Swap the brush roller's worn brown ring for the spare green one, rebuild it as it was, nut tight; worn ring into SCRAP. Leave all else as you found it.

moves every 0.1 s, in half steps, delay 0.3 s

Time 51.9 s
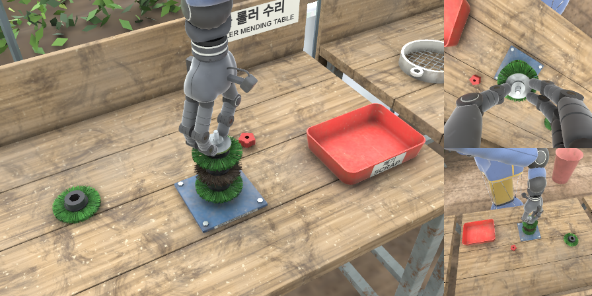C542 R494644420500600500441501419032t500475678i515530678m485529679e600532430

R499496497
R499484497i500491497
R500468496t500511496i500492498m500488497e503480488
R500450496t500509497i500494498m500490497e505450470
R500442493e505446465
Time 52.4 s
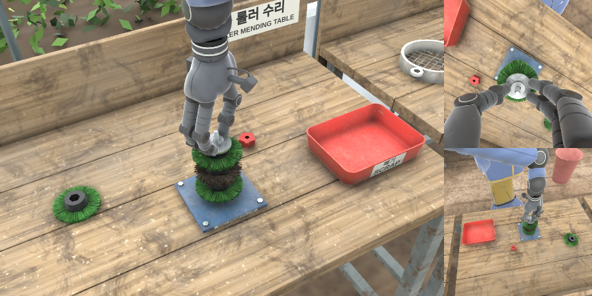C542 R494644420500600500441500419032t500474677i515528678m485527679e600532430

R499442478t500511497i500493498m500489497e505462473
R502452459t500512496i500492498m500488497e503476480
R502468436t500514495i500491497m500486496e497484486
R502488414e489492491
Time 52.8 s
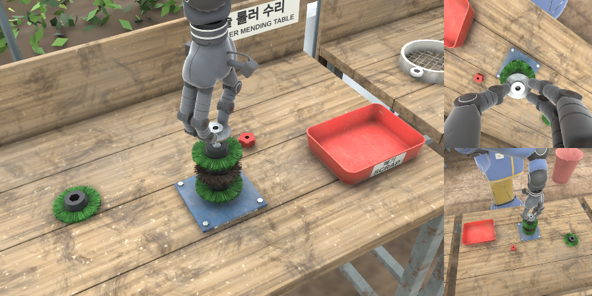C542 R494637420500600500441500419032t500474677i515528678m485527679e601523425

R502510409e483502497
R502526414e477512502
R500548425e473524509
R500566436e470534514
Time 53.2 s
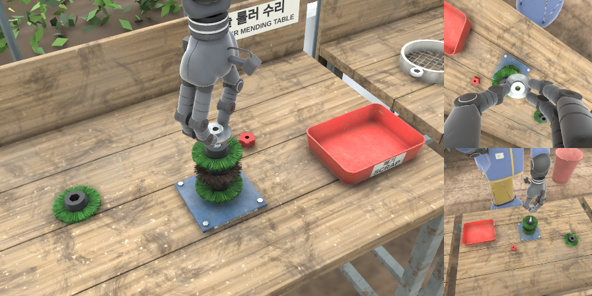C542 R494629406500600500441500419032t500474677i515528678m485527679e601518421

R501580449e467544519
R502592459e464552524
R500598469e464556524
R499598478e464560524
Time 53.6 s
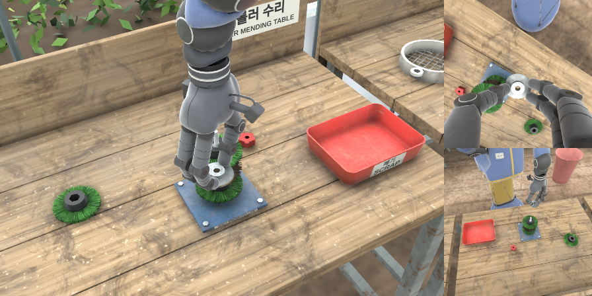C542 R494639390500600501441501419032t500474677i515528678m485527679e595522421

R501592487e469558523
R503584492
R501568494e481564526
R500552496
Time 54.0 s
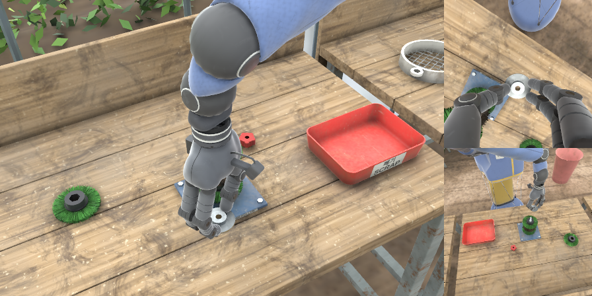C542 R494661383501600500441501419032t500474677i515528678m485527679e586533425

R499538497
R499524497
R499512497
hold
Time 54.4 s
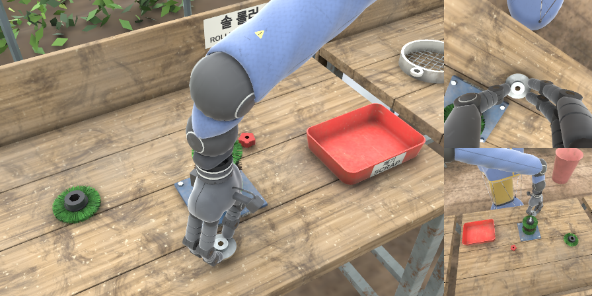C542 R495677382501600500441500419032t500474677i515528678m485527679e581545430

hold
Rm500487496
Rt500508497i500495498m500492497
Rt500498499i500502500m500501499
